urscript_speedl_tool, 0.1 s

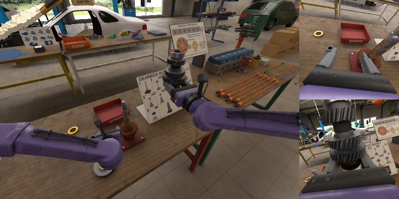R 96 265 453, -36 -2 93, 93 0 36, 58. L -194 490 376, -32 51 80, 93 0 37, 74. Base. Camera 620, 0 62 79, 100 0 0

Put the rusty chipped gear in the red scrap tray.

speedl(in_tool([0.000, 0.000, 0.000, 0.00, 0.00, 0.00]), a=5) # right
rq_move(138) # right
speedl(in_tool([-0.018, 0.167, -0.060, 0.02, -0.04, -0.03]), a=5) # left
rq_move(55) # left
set_base([0.000, 0.000, 0.00])
